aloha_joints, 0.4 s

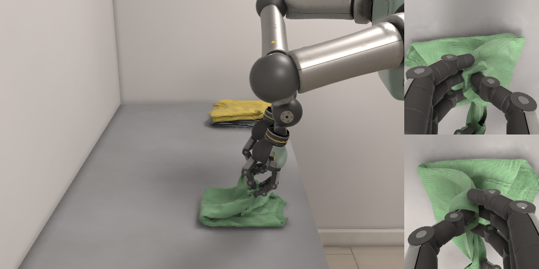R joints 92 20 -121 119 -60 -32 3, 451 -67 117, 33 6 -94, -94 0 -33, 0, tips 0 -6 142, 23 4 144, 0 12 147, -23 3 144. L joints 80 26 -108 119 -71 -39 0, 443 69 116, 34 -7 -94, 94 0 34, 4, tips 0 7 142, 23 -6 144, 0 -14 147, -23 -7 144. Torso joints 840. Base. Camera 385 1463 763, 13 -93 -33, -99 -13 -3
[1.398, 0.450, -1.884, 2.080, -1.232, -0.675, -0.008, 0.03, 0.000, 0.007, 0.142, 0.023, -0.006, 0.144, 0.000, -0.014, 0.147, -0.023, -0.007, 0.144, 1.600, 0.353, -2.111, 2.070, -1.042, -0.563, 0.057, 0.00, 0.000, -0.006, 0.142, 0.023, 0.004, 0.144, 0.000, 0.012, 0.147, -0.023, 0.003, 0.144, 0.840, 0.000, 0.000, 0.000]

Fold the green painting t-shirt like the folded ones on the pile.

[1.328, 0.414, -1.955, 2.097, -1.209, -0.883, 0.039, 0.00, 0.000, 0.000, 0.139, 0.023, -0.005, 0.143, 0.000, -0.005, 0.144, -0.023, -0.004, 0.144, 1.523, 0.306, -2.174, 2.093, -1.038, -0.777, 0.123, 0.00, 0.000, 0.001, 0.139, 0.023, 0.004, 0.143, 0.000, 0.002, 0.143, -0.023, 0.002, 0.144, 0.840, 0.000, 0.000, 0.000]
